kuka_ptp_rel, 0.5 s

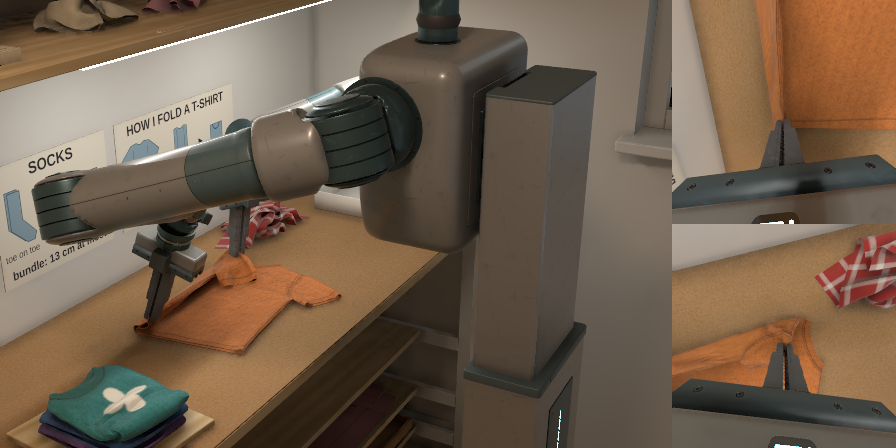R joints 69 42 -90 101 -116 75 82, 617 -231 58, 14 0 -99, -33 -94 -5, 4. L joints 74 23 -104 104 -130 77 10, 600 69 43, 33 6 -94, -93 -15 -33, 3. Torso joints 796. Base. Camera -535 1322 892, 47 -80 -37, -87 -50 -1

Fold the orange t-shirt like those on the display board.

R: PTP_REL {A1 -1.52, A2 0.33, A3 -1.50, A4 0.48, A5 -1.72, A6 -1.68, A7 0.70}
R: GRIP(6.5)
L: PTP_REL {A1 -1.85, A2 -0.54, A3 -1.79, A4 1.93, A5 -7.04, A6 1.63, A7 4.45}
L: GRIP(5.3)
